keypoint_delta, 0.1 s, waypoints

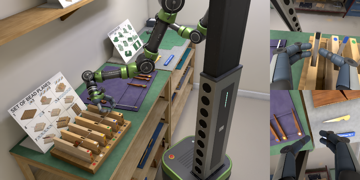R 97 799 1795, -11 99 6, 49 0 87, 24, tips 0 -21 145, 12 20 146, -12 20 146. L -195 848 1078, 71 64 -28, -39 3 -92, 16, tips 0 17 129, 12 -16 131, -12 -16 131. Base. Camera 972, -4 55 83, 100 8 0

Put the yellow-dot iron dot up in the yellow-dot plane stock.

R500500500497500496501500504t500500500i500500500m500499500 L491479505497500495501500503t500500500i500500500m500500500 B500501500
